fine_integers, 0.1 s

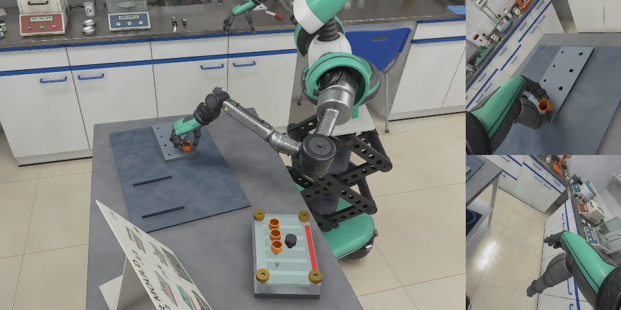R 390 -308 206, 0 0 -100, 100 0 0, 96, tips 15 -12 123, 21 106 124, 4 106 125, -13 107 122, -28 104 102. L 554 294 42, 1 -1 -100, -99 13 -1, 24, tips 15 -26 124, 23 -65 126, 6 -66 125, -10 -40 66, -21 -39 59. Base. Camera 398 1369 844, 0 -79 -61, -100 -2 3
38996,-30846,20649,22220,22208,-15,9600,1497,-1204,12306,2111,10565,12424,396,10633,12532,-1253,10668,12163,-2813,10436,10223,55403,29360,4194,-20670,23615,-152,2442,1493,-2633,12424,2338,-6515,12584,621,-6636,12535,-1002,-4032,6585,-2117,-3863,5942,0,0,0

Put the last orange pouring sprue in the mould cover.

38981,-30839,20660,22218,22206,-11,9600,1492,-1200,12307,2112,10562,12425,393,10631,12533,-1256,10666,12164,-2815,10434,10224,55400,29365,4200,-20669,23613,-150,1895,1491,-2931,12374,2337,-6210,12532,622,-6443,12532,-1008,-4021,6583,-2088,-3875,5942,2,-4,-4
